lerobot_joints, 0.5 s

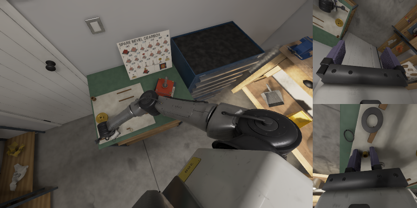R joints 59 -7 -104 56 -112 65 -25, 472 105 842, 0 0 -100, 99 10 0, 26. L joints -23 135 28 92 131 -87 21, 486 395 1433, 0 0 -100, 0 100 0, 94. Torso joints 583. Base. Head -45 68. Camera 200 -40 1626, 26 -26 -93, -71 -71 0
{"right_j1.pos": 58.6, "right_j2.pos": -6.7, "right_j3.pos": -104.4, "right_j4.pos": 55.5, "right_j5.pos": -112.1, "right_j6.pos": 65.1, "right_j7.pos": -24.7, "right_grip.pos": 28, "left_j1.pos": -23.1, "left_j2.pos": 135.0, "left_j3.pos": 28.4, "left_j4.pos": 91.6, "left_j5.pos": 130.5, "left_j6.pos": -86.9, "left_j7.pos": 20.9, "left_grip.pos": 100, "t1.pos": 582.6, "forward.pos": 0.0, "left.pos": 0.0, "turn_left.pos": 0.0, "pan.pos": -44.9, "tilt.pos": 68.0}

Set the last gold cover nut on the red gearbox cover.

{"right_j1.pos": 58.6, "right_j2.pos": -6.8, "right_j3.pos": -104.4, "right_j4.pos": 55.5, "right_j5.pos": -112.1, "right_j6.pos": 65.1, "right_j7.pos": -24.7, "right_grip.pos": 8, "left_j1.pos": -23.1, "left_j2.pos": 135.0, "left_j3.pos": 28.4, "left_j4.pos": 91.6, "left_j5.pos": 130.5, "left_j6.pos": -86.9, "left_j7.pos": 20.9, "left_grip.pos": 100, "t1.pos": 582.6, "forward.pos": 0.0, "left.pos": -0.1, "turn_left.pos": 0.0, "pan.pos": -44.9, "tilt.pos": 68.0}
